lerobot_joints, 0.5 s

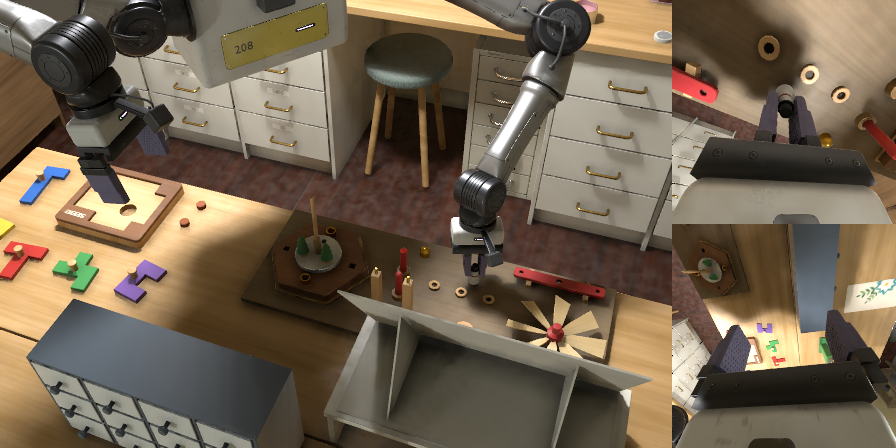R joints -7 122 16 127 -61 65 -2, 389 -343 525, 18 12 -98, 66 -75 3, 94. L joints 67 42 -115 100 -127 48 46, 451 214 57, 15 -9 -98, -50 -87 0, 17. Torso joints 732. Base. Camera 1169 -419 1149, -63 30 -72, 47 88 -5
{"right_j1.pos": -6.7, "right_j2.pos": 122.1, "right_j3.pos": 15.7, "right_j4.pos": 126.7, "right_j5.pos": -61.1, "right_j6.pos": 64.9, "right_j7.pos": -1.8, "right_grip.pos": 100, "left_j1.pos": 67.5, "left_j2.pos": 42.0, "left_j3.pos": -114.9, "left_j4.pos": 99.5, "left_j5.pos": -126.6, "left_j6.pos": 48.2, "left_j7.pos": 45.8, "left_grip.pos": 18, "t1.pos": 731.7, "forward.pos": 0.0, "left.pos": 0.0, "turn_left.pos": 0.0}

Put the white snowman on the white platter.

{"right_j1.pos": -6.6, "right_j2.pos": 122.1, "right_j3.pos": 15.6, "right_j4.pos": 126.7, "right_j5.pos": -61.1, "right_j6.pos": 64.9, "right_j7.pos": -1.8, "right_grip.pos": 100, "left_j1.pos": 69.7, "left_j2.pos": 43.8, "left_j3.pos": -114.7, "left_j4.pos": 110.8, "left_j5.pos": -130.4, "left_j6.pos": 54.9, "left_j7.pos": 53.6, "left_grip.pos": 15, "t1.pos": 731.8, "forward.pos": 0.0, "left.pos": 0.0, "turn_left.pos": 0.0}
